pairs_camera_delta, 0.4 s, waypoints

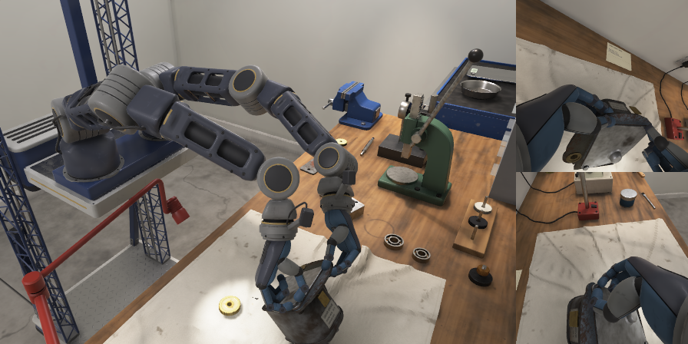R 64 224 684, 59 80 5, -80 60 -10, 0, tips 15 29 90, 16 48 91, 5 36 59, -8 34 52. L 131 176 746, -58 65 -49, -70 -71 -10, 0, tips 13 -34 104, 19 -45 105, 1 -45 105, -10 -46 102. Camera 704, -1 -84 -54

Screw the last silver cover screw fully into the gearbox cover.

R: position x=+0 y=+0 z=+0 rotation rx=+0.3 ry=+0.1 rz=+0.1 grip=+3 thumb thumb_x=+0 thumb_y=-4 thumb_z=+0 index index_x=+1 index_y=+5 index_z=+0 middle middle_x=+0 middle_y=+0 middle_z=+3 ring ring_x=+0 ring_y=+0 ring_z=+2 | L: position x=-4 y=+7 z=+2 rotation rx=+1.0 ry=+0.0 rz=-0.1 thumb thumb_x=+3 thumb_y=-38 thumb_z=-25 index index_x=-2 index_y=+18 index_z=-10 middle middle_x=+2 middle_y=+9 middle_z=-5 ring ring_x=+0 ring_y=+4 ring_z=-2
